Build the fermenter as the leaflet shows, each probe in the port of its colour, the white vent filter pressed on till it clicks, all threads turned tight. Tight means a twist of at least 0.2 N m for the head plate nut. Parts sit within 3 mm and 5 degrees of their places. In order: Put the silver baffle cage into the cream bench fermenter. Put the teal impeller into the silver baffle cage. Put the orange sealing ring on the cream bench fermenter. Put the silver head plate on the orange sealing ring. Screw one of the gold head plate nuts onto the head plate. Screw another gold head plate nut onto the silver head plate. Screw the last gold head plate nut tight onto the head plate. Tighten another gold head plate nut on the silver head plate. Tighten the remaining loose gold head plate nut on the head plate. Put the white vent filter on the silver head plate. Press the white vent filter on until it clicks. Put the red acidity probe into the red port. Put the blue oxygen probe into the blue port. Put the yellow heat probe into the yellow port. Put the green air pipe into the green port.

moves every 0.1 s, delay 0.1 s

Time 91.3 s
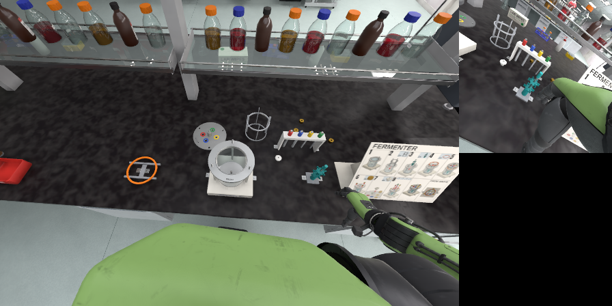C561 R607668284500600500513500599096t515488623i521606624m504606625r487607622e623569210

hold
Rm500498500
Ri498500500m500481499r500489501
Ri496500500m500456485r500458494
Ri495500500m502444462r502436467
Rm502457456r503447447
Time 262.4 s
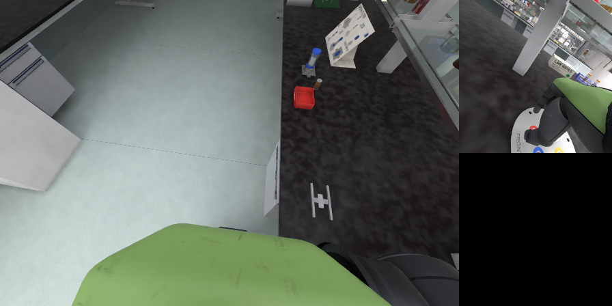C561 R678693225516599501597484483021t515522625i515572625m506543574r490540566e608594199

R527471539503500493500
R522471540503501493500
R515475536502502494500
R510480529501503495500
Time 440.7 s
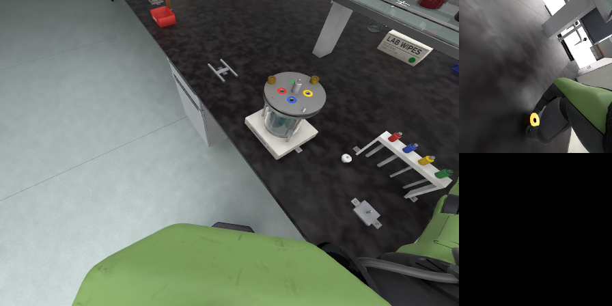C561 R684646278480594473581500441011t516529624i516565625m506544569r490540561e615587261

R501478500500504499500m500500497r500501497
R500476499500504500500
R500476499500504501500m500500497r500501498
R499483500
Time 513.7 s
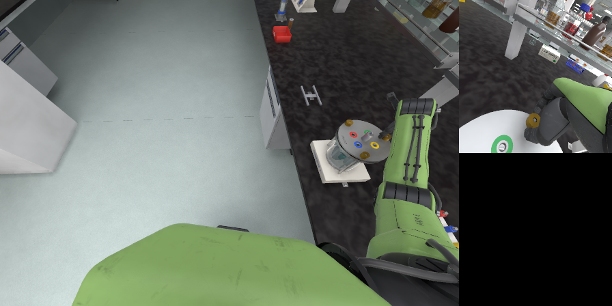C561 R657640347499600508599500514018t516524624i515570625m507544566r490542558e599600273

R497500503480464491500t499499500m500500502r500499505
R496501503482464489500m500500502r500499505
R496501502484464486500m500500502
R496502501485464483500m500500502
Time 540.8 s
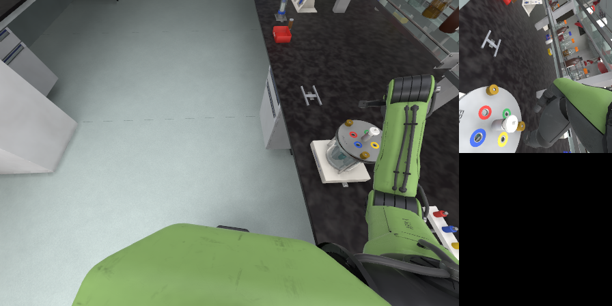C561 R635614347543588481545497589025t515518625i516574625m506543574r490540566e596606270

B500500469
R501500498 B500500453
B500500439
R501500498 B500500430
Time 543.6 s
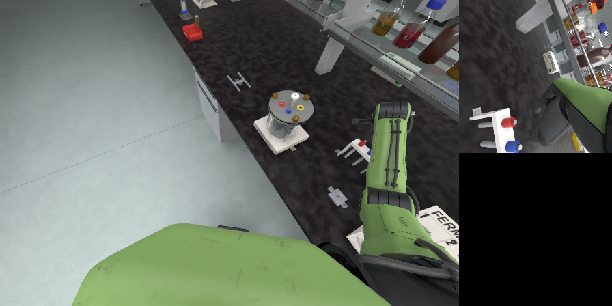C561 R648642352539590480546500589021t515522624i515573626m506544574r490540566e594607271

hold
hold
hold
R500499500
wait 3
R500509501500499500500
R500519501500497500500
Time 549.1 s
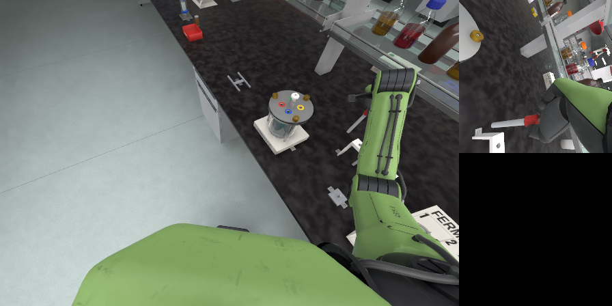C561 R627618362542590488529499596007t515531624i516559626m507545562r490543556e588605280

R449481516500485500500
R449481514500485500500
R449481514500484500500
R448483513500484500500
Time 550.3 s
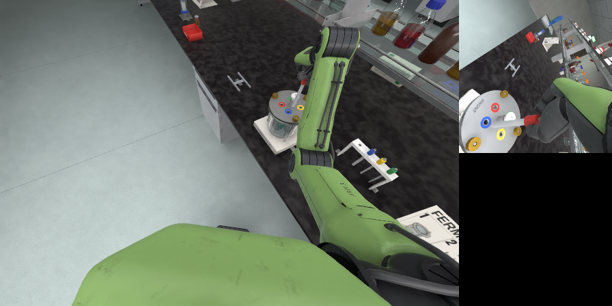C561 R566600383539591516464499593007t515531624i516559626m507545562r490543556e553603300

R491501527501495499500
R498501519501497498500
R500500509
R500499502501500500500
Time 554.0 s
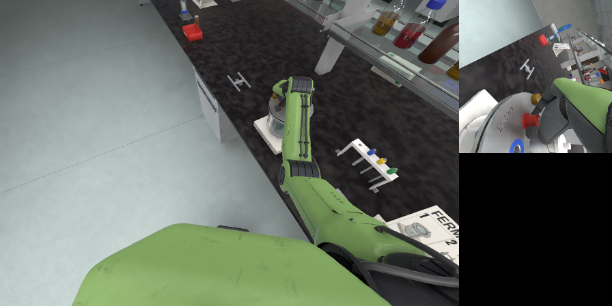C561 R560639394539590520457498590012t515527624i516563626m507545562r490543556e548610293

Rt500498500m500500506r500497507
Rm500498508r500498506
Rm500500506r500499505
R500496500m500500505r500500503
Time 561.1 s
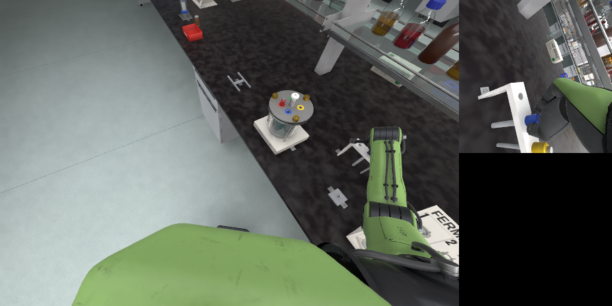C561 R654659341538590477550501586005t515533624i516562625m506544569r490540561e595610264

R501487501501502500500
R500478501501503500500m500500497r500501497
R500470501500504500500
R500461501500506500500m500500497r500501498
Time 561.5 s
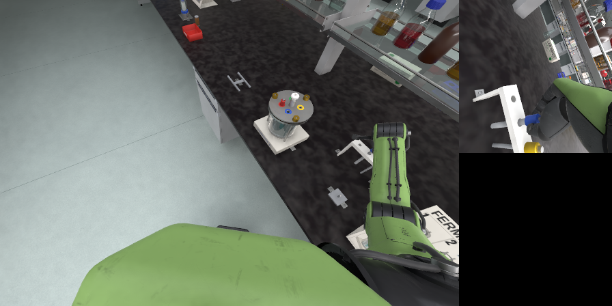C561 R654653342537590477553499585005t515533624i516562625m506544566r490541558e596610264

R501456501500507500500
R501453500500506500500
R500455500500505500500m500501498r500501499
R500462500500504500500
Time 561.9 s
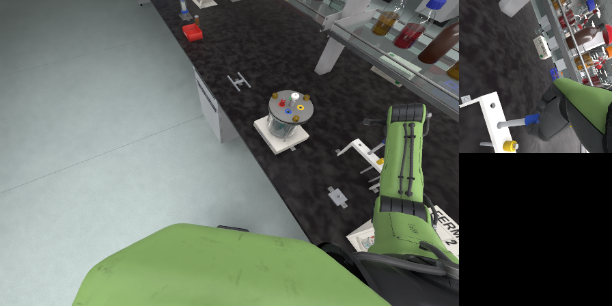C561 R654636342535590474560499580005t515533624i516562625m506544564r490542557e599606266

R500471499500503500500
R500484499
hold
hold
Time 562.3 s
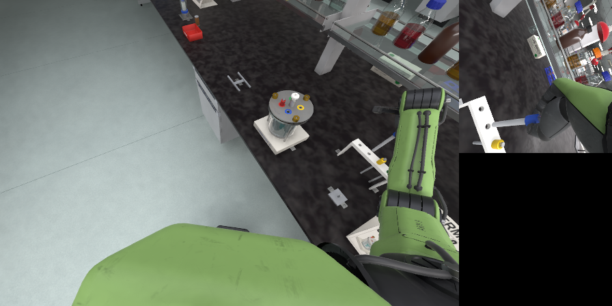C561 R654626342534590473563499578006t515533624i516562625m506545562r490542556e601602268

hold
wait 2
R499500499
hold
hold
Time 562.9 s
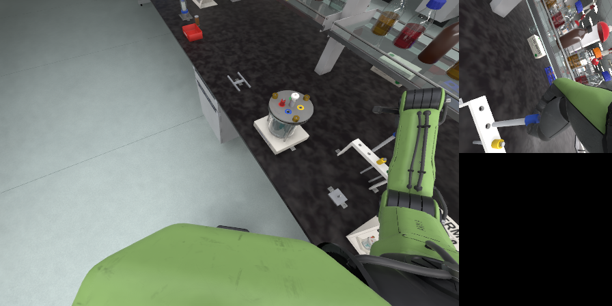C561 R654626342534590473563499578006t515533624i516562625m506545562r490542556e601602268

R500500500
hold
R498499501
R492497505500498500500
R484494510500494500500
R474490516500491500500
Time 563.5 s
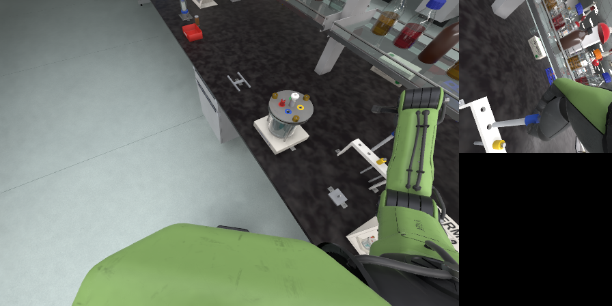C561 R652625343535590474561499579006t515533624i516562625m506545562r490542556e600602269

R465487520500488500500
R457484524500485500500
R452483525500483500500
R449482526500482500500
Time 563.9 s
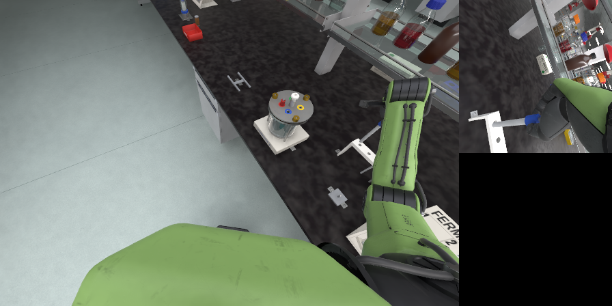C561 R637620351539590481546499589006t515533624i516562625m506545562r490542556e595605273

R449482525500482500500
R448482524500482500500
R448482523500482501500
R447482522500482501500
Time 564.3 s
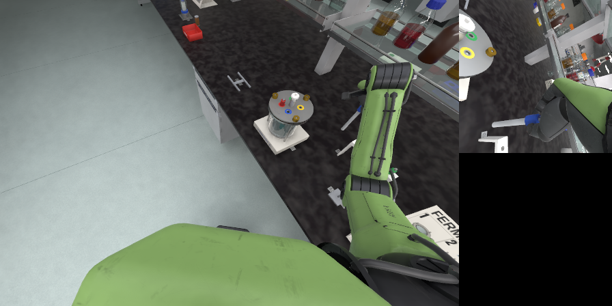C561 R617613362543590491522499598006t515533624i516562625m506545562r490542556e586607280

R447482521500482500500
R446484520500482500500
R445486520500482501500
R445488520500482501500
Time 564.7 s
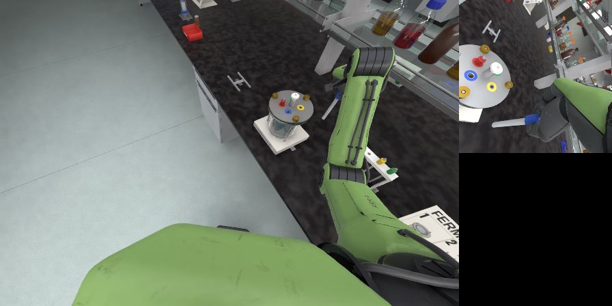C561 R596606370544590502496499600006t515533624i516562625m506545562r490542556e573607289

R446490520500482500500
R450492519500483500500
R455493518500485500500
R465495514500489500500
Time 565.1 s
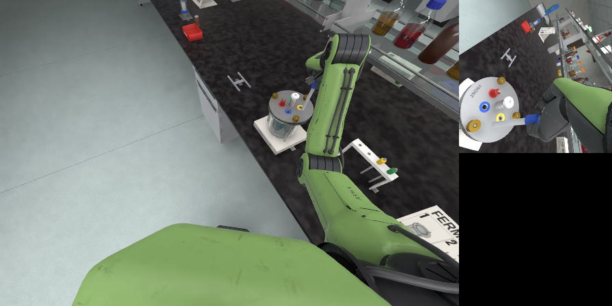C561 R575602379542590513472499596006t515533624i516562625m506545562r490542556e560605296

R475497511500492500500
R486498506
hold
hold
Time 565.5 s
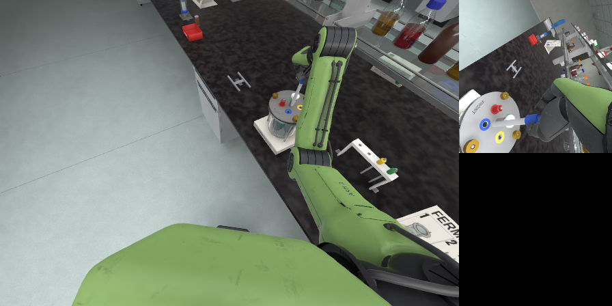C561 R566601383540590517463500593006t515533624i516562625m506545562r490542556e553603299

hold
R499500500500500500500
hold
R499500501
hold
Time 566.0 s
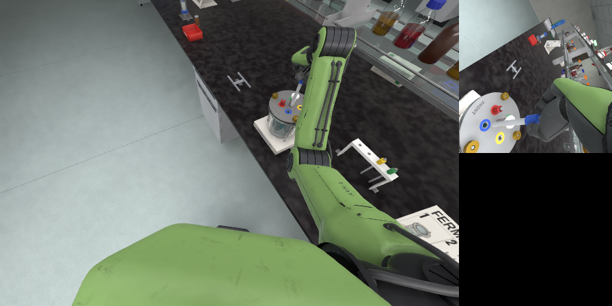C561 R566601383540590517463500593006t515533624i516562625m506545562r490542556e552603299

hold
hold
R499508499501500500500
R499517499
R499521499
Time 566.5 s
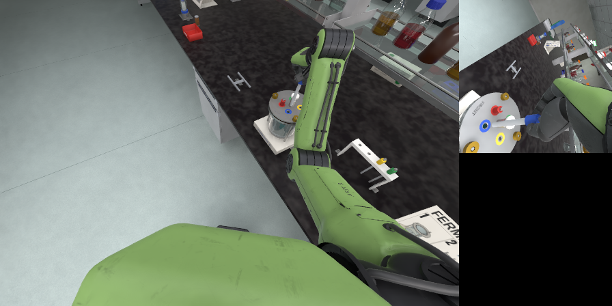C561 R566603383540590517462499593006t515533624i516562625m506545562r490542556e552604299

R500518499501500500500
R500516499
R500513500
R500512500
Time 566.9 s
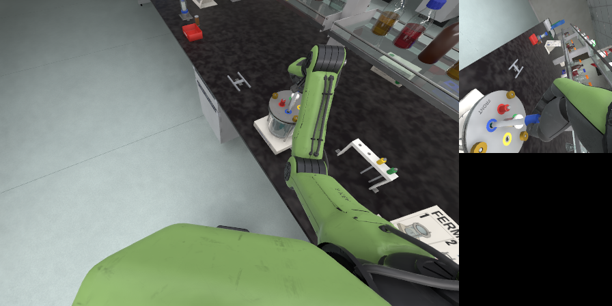C561 R566610383540590518463498593006t515533624i516562625m506545562r490542556e552608295

R500512500
R500508500
hold
hold
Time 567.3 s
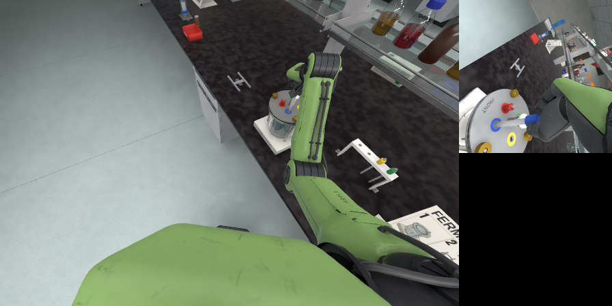C561 R566614383540590518463498593006t515533624i516562625m506545562r490542556e551610293

hold
hold
hold
R500499499
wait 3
R500512500
R500525500
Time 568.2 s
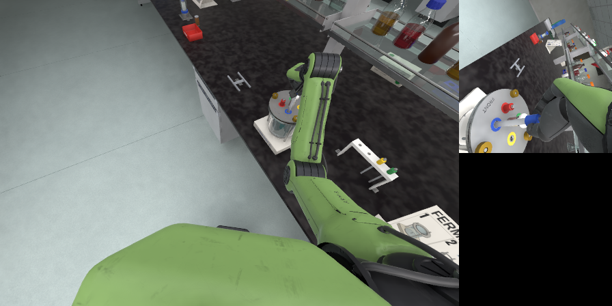C561 R566614383540590518463498593006t515533624i516562625m506545562r490542556e551610293

R500539500
R500543500
R500541500
R500532500
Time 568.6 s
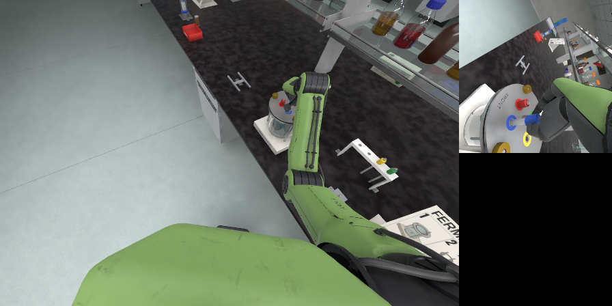C561 R566630383540590518463498593006t515533624i516562625m506545562r490542556e551615288

R500523500
R500516500
R500508500
R499503500
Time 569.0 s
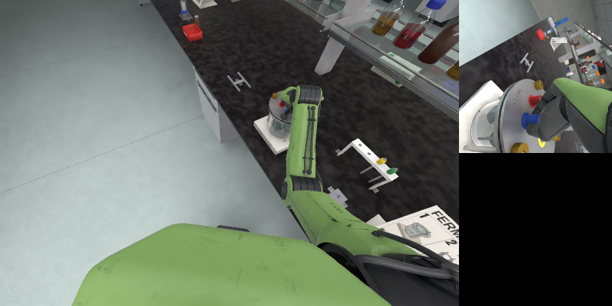C561 R566639383540590518463498593006t515533624i516562625m506545562r490542556e550617284

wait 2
R500500500t502512496i502488496
Rt501504499i501496499
Rt500499500i500501500
Rt500498500i500502500
Rt500497500i500503500
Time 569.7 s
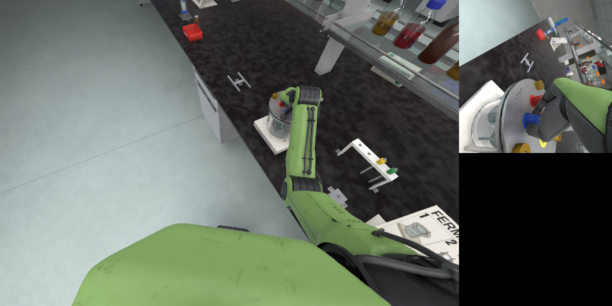C561 R566639383540590518463498593008t515531624i516563625m506545562r490542556e550618284

Rt500496500i500504500
Rt500494500i499505500m500499505r500499504
Rm500498507r500498506
Rm500499508r500498508
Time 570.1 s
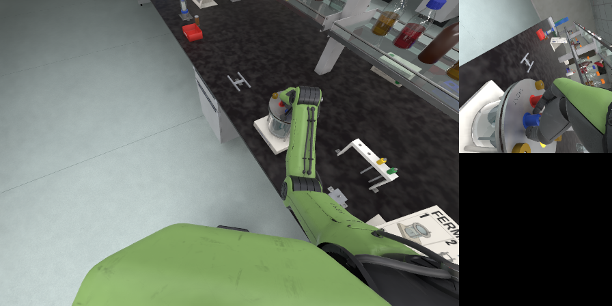C561 R566639383540590518463498593015t515526624i515568625m506544565r490542558e550618284

Rm500498505r500499507
R500499501m500499504r500500506
R500492501m500500502
R500483501m500500502r500501503
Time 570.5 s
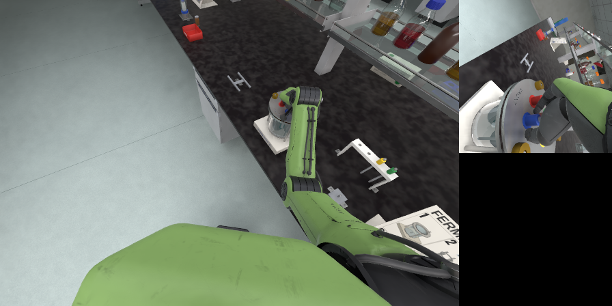C561 R566639383540590518463498593016t515524624i515570625m507542572r490540566e550618284

R500474501m500501502r500500501
R500470500r500500499
R500471499
R500475500
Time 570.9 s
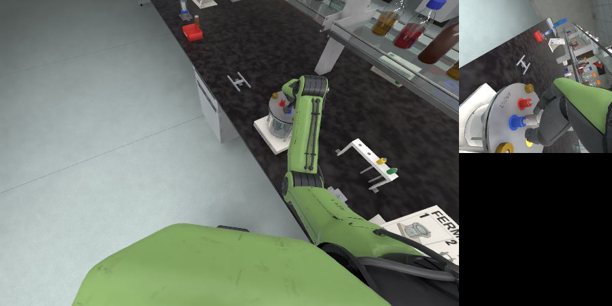C561 R566628383540590518463498593017t515524624i515570625m507543573r490540567e551615287

R500485500
hold
hold
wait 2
R507498496500502500500t500497500i500503500
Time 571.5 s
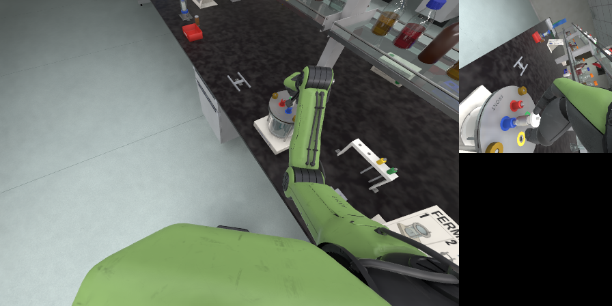C561 R566623383540590518463498593017t515524624i515570625m507543574r490540566e551613290

R515496491500506501500
R524495486499510502500i500502500
R531496483499513503500
R538499481499516503500
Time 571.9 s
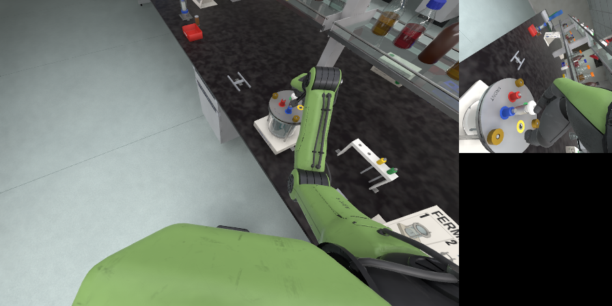C561 R573622378540591513472498596021t515522624i515572625m507543574r490540566e555614288

R543503480499518503500
R545506481499519503500
R546508481499519503500
R547510481499519503500
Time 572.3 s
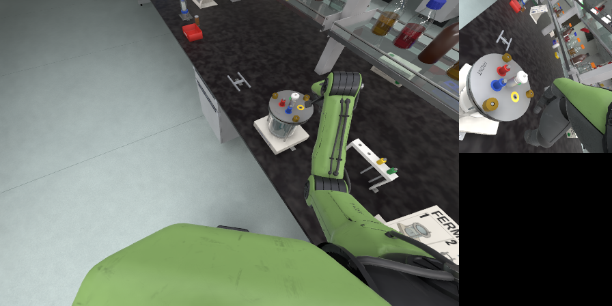C561 R589623370538593503497498600021t515522624i515572625m507543574r490540566e565615284

R547511480499519502500
R546512480500519502500
R546512479500519502500
R547512478500520501500
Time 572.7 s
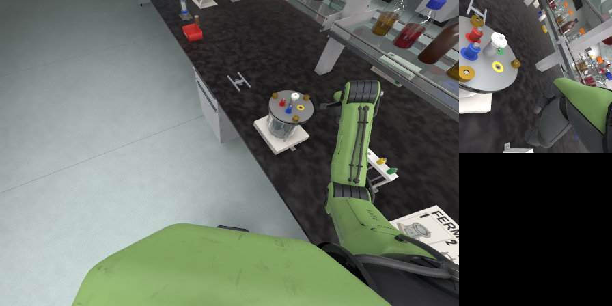C561 R608628362534594492524499597021t515522624i515572625m507543574r490540566e577614278

R547512477500519501500
R547513476500519501500
R547512475500520501500
R547512474500520500500
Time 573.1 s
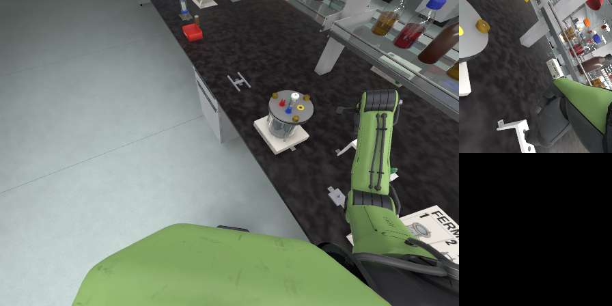C561 R627633352528594483550500587021t515522624i515572625m507543574r490540566e588612272

R546512473500519500500
R545512472500519500500
R544511471500519500500
R539510472500517500500
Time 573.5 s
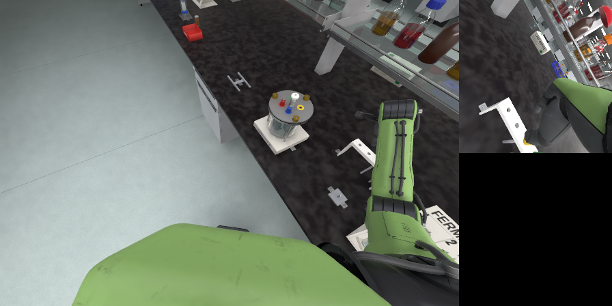C561 R645638341522595476572501570021t515521624i515572625m507543574r490540566e596608267

R534508475500514499500
R526506480500511499500
R518504485500508500500
R509502491500505500500
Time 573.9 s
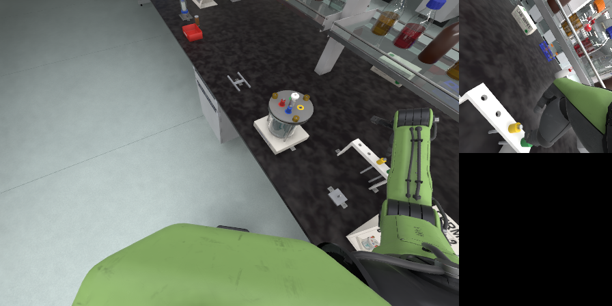C561 R658642332518595473584500555021t515521624i515572625m507543574r490540566e601604264

hold
R500500499
hold
R500501500
R500508499500498500500
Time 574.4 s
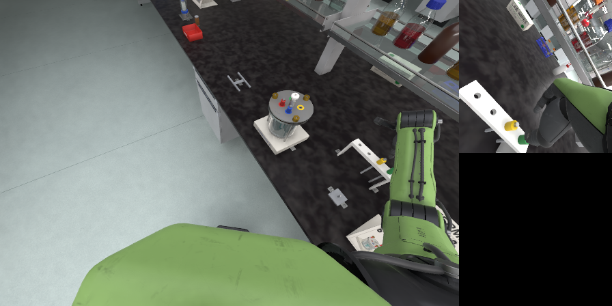C561 R659642331517595472585500552021t515521624i515572625m507543574r490540566e602604263

R500518499500497500500
R500525499500496500500
R500526499500495500500
R500524500500495500500
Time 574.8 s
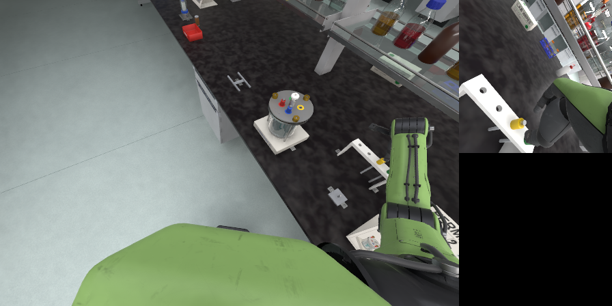C561 R660650330518594473583500556021t515521624i515572625m507543574r490540566e601605262

R500521500501496500500
R500517500501496500500
R499514500500497500500
R499509500500498500500
